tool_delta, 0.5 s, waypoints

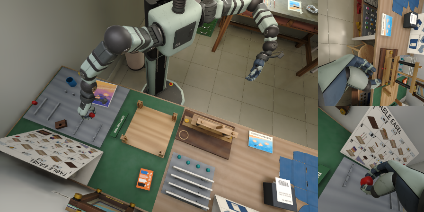R -342 785 302, 7 100 5, -65 8 -75, 17, tips 13 23 104, 20 53 105, 5 54 105, -9 36 47. L 563 718 524, -73 4 -68, -27 -93 24, 20, tips 12 -23 105, 18 -55 105, 3 -55 105, -10 -56 102. Base. Camera 962, 3 91 42, 100 -3 0

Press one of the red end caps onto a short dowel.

R592444460505501481485t500519494i499491497m500489496r500500500 L500500500500500500499t500500500i500500500m500501500r500500500 B500500500
